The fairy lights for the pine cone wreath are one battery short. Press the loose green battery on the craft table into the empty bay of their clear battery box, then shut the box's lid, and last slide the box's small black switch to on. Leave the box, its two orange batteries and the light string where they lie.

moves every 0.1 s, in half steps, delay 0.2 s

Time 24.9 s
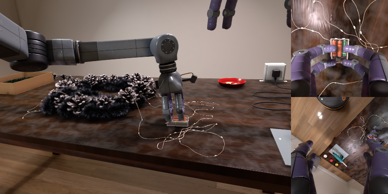C518 R552500355500600500458500591151t522413676i522587676m478587676r478413676e545451248 L525582428513599497481499402016t522518656i522483656m478483655r478517655e412512411

L498500500
L498490500m500499502r500501502
L500486500
L500488500r500500501
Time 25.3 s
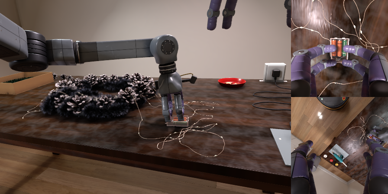C518 R552500355500600500458500591151t522413676i522587676m478587676r478413676e545451248 L524582428513599497481499402016t522518656i522483656m478483655r478517655e411512411

hold
Lm500501499r500500499
hold
L497496497502494502500t500508500i500492500m500492500r500508500
L489490495503482507500t500516501i500484500m500484500r500516500
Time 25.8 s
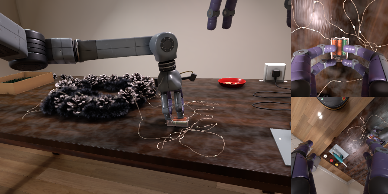C518 R552500355500600500458500591151t522413676i522587676m478587676r478413676e545451248 L524580428513599497481499402016t522518656i522483656m478482657r478517657e411512411

L481488494502470511500
L473492492501464513500
L467496493499464514500
L465502492499464514500
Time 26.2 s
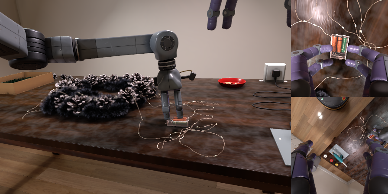C518 R552500355500600500458500591151t522413676i522587676m478587676r478413676e545451248 L522579427509600499494500400041t522531657i522471656m478470656r478529656e411511412

L469506493499464514500t500500499r500501500
L475512492497466512500
L485520495498474510500
L492532498
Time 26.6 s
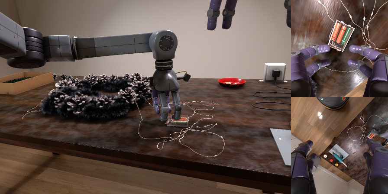C518 R552500355500600500458500591151t522413676i522587676m478587676r478413676e545451248 L514579425499600500522500402048t522534657i522467656m478467656r478533656e410510412

L498532500
L500524500
L502512500
hold
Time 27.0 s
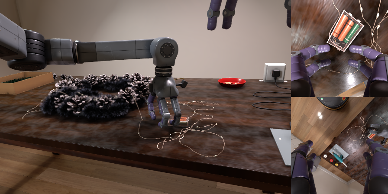C518 R552500355500600500458500591151t522413676i522587676m478587676r478413676e545451248 L512585425495600499533501406048t522534656i522467656m478467656r478534656e410512411

hold
hold
Lt500495500i500504500m500505500r500495500
hold
Lt500495500m500505500r500495500
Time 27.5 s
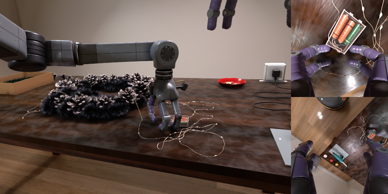C518 R552500355500600500458500591151t522413676i522587676m478587676r478413676e545451248 L512587425495600499533501405048t522534656i522467656m478467656r478534656e411512411

Lt500497500i500505500m500505500r500495500
Li500505500r500496500
Lt500502499i500501499m500501499r500499499
Lt500501499i500502498m500501499r500499499
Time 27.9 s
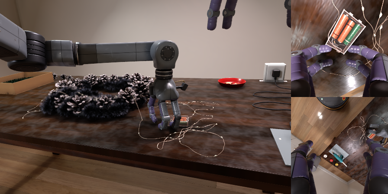C518 R552500355500600500458500591151t522413676i522587676m478587676r478413676e545451248 L512586425495600499533501405038t522528656i522471656m478473656r478528656e411512411

Lm500501499
L500500498t500498500i500504499m500503499r500497499
hold
Lt500498500
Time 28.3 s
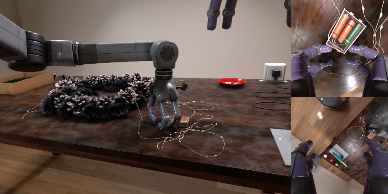C518 R552500355500600500458500591151t522413676i522587676m478587676r478413676e545451248 L512587425495600499533501405037t522529655i522473655m478474655r478526655e411512411

Lt500498500i500503500m500502500r500498500
Lt500498500
Lm500502500r500498500
Lt500497499i500503499m500502500
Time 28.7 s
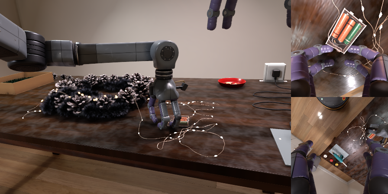C518 R552500355500600500458500591151t522413676i522587676m478587676r478413676e545451248 L512587425495600499533501405034t522528656i522475655m478477655r478523655e411512411

Lr500498500
Li500504499
Lt500499500i500502500
L500498500t500501500i500500501m500499500r500501500
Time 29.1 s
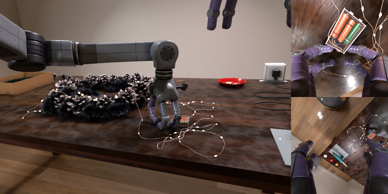C518 R552500355500600500458500591151t522413676i522587676m478587676r478413676e545451248 L512586425495600499533501405033t522527656i522475655m478479655r478521654e411512411

L500496500t500502500i500498500m500498500r500503500
L500494500t500503500i500497500m500496500r500504500
L500486500t500504500i500495499m500495500r500505500e496502499
L500474500t500506501i500493500m500490501r500509501
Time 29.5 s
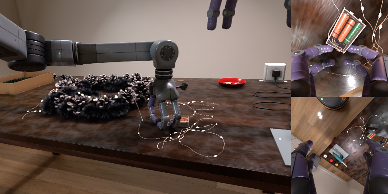C518 R552500355500600500458500591151t522413676i522587676m478587676r478413676e545451248 L512586425495600499533501405035t522528656i522475656m478478655r478522655e411512411

L500454500t500504500i500494500m500491501r500509501
L500428500m500493501r500507501
L500414500
L498410500
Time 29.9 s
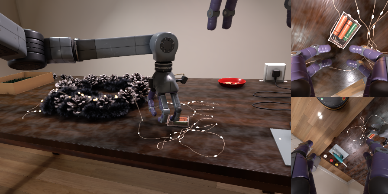C518 R552500355500600500458500591151t522413676i522587676m478587676r478413676e545451248 L512578425495600499532501405047t522534656i522468656m478469655r478531655e410511411

L498418500
L500432500
L500452500
L500472500
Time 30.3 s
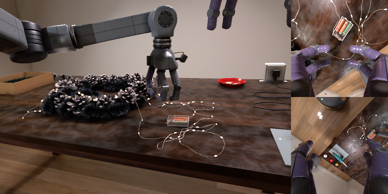C518 R552500355500600500458500591151t522413676i522587676m478587676r478413676e545451248 L512559425495600499533501405048t522534656i522467656m478467656r478533656e410506414

L500488500
hold
hold
hold
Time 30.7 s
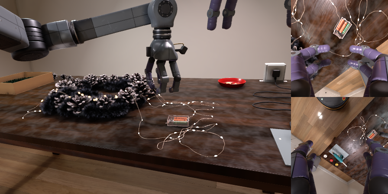C518 R552500355500600500458500591151t522413676i522587676m478587676r478413676e545451248 L512554425495600499533501405048t522534656i522467656m478467656r478533656e411504414

hold
hold
hold
hold
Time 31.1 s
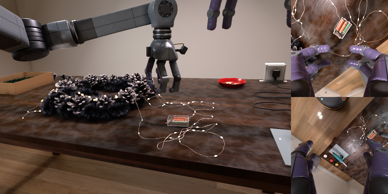C518 R552500355500600500458500591151t522413676i522587676m478587676r478413676e545451248 L512554425495600499533501405048t522534656i522467656m478467656r478533656e411504414

hold
hold
hold
hold
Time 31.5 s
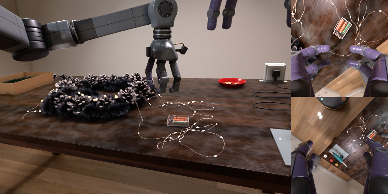C518 R552500355500600500458500591151t522413676i522587676m478587676r478413676e545451248 L512554425495600499533501405048t522534656i522467656m478467656r478533656e411504414

done
